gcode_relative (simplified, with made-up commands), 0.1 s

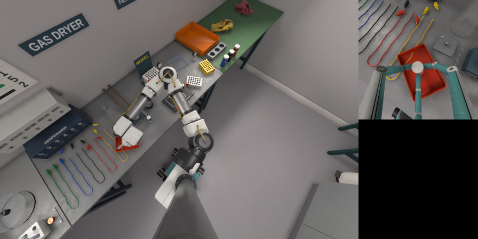R 455 47 50, 42 25 -87, -6 -95 -31, 27, tips 0 -21 198, 18 10 198, -15 9 197. Camera 65 -51 891, 21 -29 -93, -81 -59 0

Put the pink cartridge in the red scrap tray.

G91 G1 X0.2 Y0.6 Z-1.7 A0.0 B0.0 C0.0 S11.5
